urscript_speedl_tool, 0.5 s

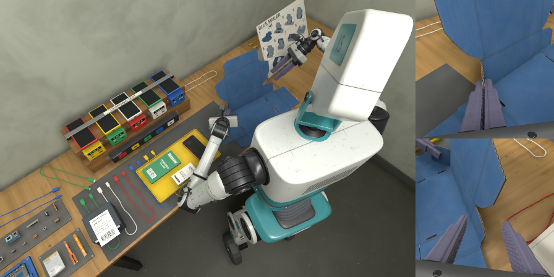R 349 935 972, -65 74 -20, -5 23 97, 60. L 94 990 764, 21 55 81, 97 -24 -9, 2. Base. Camera 1049, -1 85 52, 100 1 0

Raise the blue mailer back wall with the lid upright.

speedl(in_tool([0.001, -0.030, 0.076, 0.14, 0.00, -0.11]), a=5) # right
rq_move(154) # right
speedl(in_tool([-0.011, -0.007, -0.002, 0.03, 0.15, 0.13]), a=5) # left
rq_move(255) # left
set_base([0.000, 0.000, 0.000])
